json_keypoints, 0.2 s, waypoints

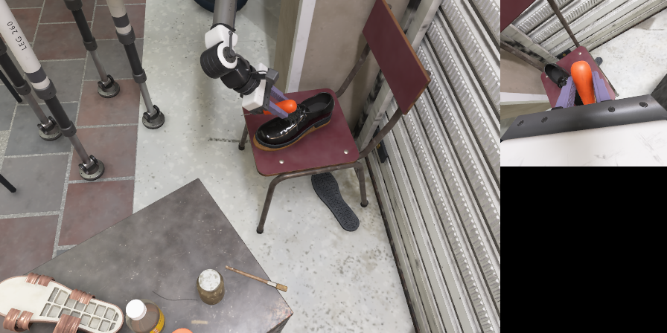R 766 159 606, 55 45 -70, 52 -84 -14, 31. Camera 1094 -413 1388, -31 42 -86, 77 63 3
{"arm": {"points": [699.8, 104.8, 690.4, 752.5, 180.9, 609.9, 779.0, 137.8, 602.8]}}

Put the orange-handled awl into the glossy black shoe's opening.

{"arm": {"points": [711.6, 153.2, 687.8, 767.2, 224.5, 608.2, 779.8, 209.1, 605.7]}}
